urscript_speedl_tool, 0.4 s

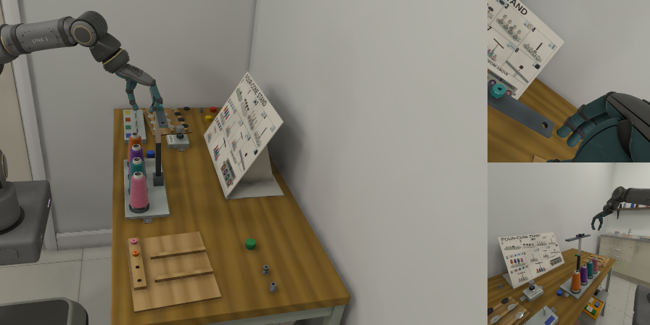R -205 456 999, 3 100 2, 100 -3 -1, 26, tips 13 20 105, 18 59 106, 3 59 105. Base. Camera 780, 5 51 86, 100 -10 0

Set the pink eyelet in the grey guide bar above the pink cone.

speedl(in_tool([-0.219, 0.012, 0.042, 0.00, -0.03, 0.67]), a=5)
rq_move(171)
set_thumb([0.000, 0.000, 0.000])
set_index([0.000, 0.000, 0.000])
set_middle([0.000, 0.000, 0.000])
set_base([0.000, 0.000, 0.000])
